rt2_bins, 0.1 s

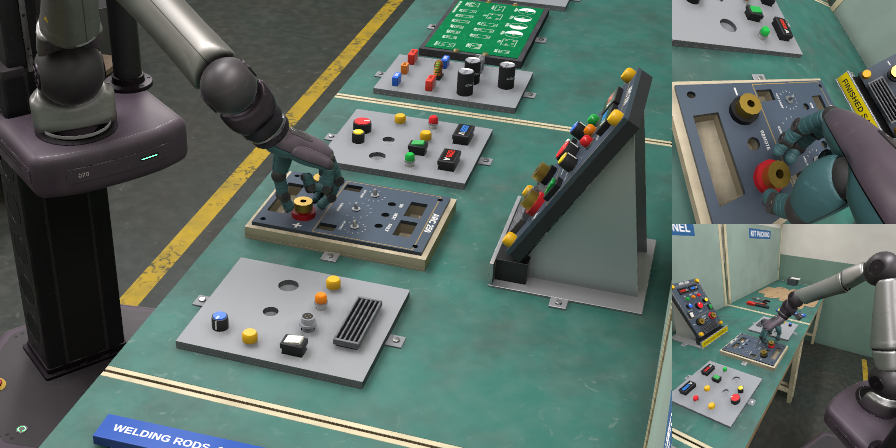R 523 169 51, 0 -1 -100, 21 98 -1, 34, tips 15 22 124, 24 71 126, 7 71 126, -10 40 66, -21 39 60. Base. Camera 1744 -600 870, -71 48 -51, 56 83 0

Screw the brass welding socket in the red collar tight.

0 127 128 128 128 128 160 184 128 132 128 127 123 128 128 123 128 128 128 128 128 128 128 128 128 128
